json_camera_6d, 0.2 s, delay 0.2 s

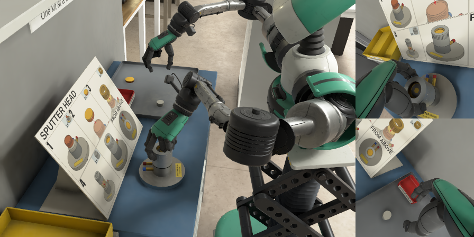R -67 -189 1347, -4 81 58, -97 11 -21, 50, tips 15 14 124, 23 79 125, 6 79 125, -10 40 66, -22 39 60. L -46 93 1067, -4 81 59, 78 -34 52, 52, tips 15 -13 124, 24 -79 126, 6 -80 125, -10 -43 56, -22 -42 51. Base. Camera 1643, 3 -81 -58
{"right": {"position": [-0.067, -0.189, 1.347], "rotation": [0.239, 0.574, -0.784, -0.970, 0.110, -0.215], "gripper": 0.050, "thumb": [0.015, 0.014, 0.124], "index": [0.023, 0.079, 0.125], "middle": [0.006, 0.079, 0.125], "ring": [-0.010, 0.040, 0.066], "little": [-0.022, 0.039, 0.060]}, "left": {"position": [-0.046, 0.093, 1.067], "rotation": [-0.621, -0.482, 0.618, 0.783, -0.344, 0.519], "gripper": 0.052, "thumb": [0.015, -0.013, 0.124], "index": [0.024, -0.079, 0.126], "middle": [0.006, -0.080, 0.125], "ring": [-0.010, -0.043, 0.056], "little": [-0.022, -0.042, 0.051]}, "base": [0.000, 0.000, 0.000]}

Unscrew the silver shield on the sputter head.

{"right": {"position": [-0.067, -0.189, 1.347], "rotation": [0.239, 0.573, -0.784, -0.970, 0.111, -0.214], "gripper": 0.050, "thumb": [0.015, 0.014, 0.124], "index": [0.024, 0.079, 0.126], "middle": [0.006, 0.079, 0.125], "ring": [-0.010, 0.041, 0.066], "little": [-0.022, 0.039, 0.060]}, "left": {"position": [-0.045, 0.094, 1.068], "rotation": [-0.989, -0.104, 0.104, 0.145, -0.572, 0.807], "gripper": 0.038, "thumb": [0.016, -0.020, 0.124], "index": [0.024, -0.076, 0.126], "middle": [0.006, -0.076, 0.125], "ring": [-0.010, -0.043, 0.056], "little": [-0.022, -0.042, 0.051]}, "base": [0.000, 0.000, 0.000]}
